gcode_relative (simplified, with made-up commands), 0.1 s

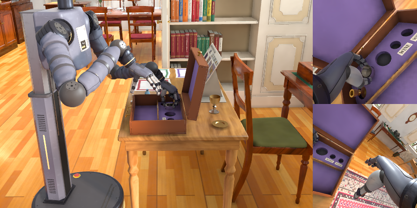R 448 -159 238, 2 -2 -100, 100 0 2, 96, tips 15 -12 123, 21 106 124, 4 106 125, -13 107 122, -28 104 102. L 530 138 50, 0 0 -100, -99 13 0, 36, tips 15 -20 124, 24 -72 126, 6 -71 125, -10 -43 56, -22 -42 51. Base. Camera 673 -1489 742, -12 91 -39, 99 13 -2

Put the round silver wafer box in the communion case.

T2 G91 G1 X-0.2 Y0.2 Z-2.6 A0.0 B0.0 C0.0 S21.2
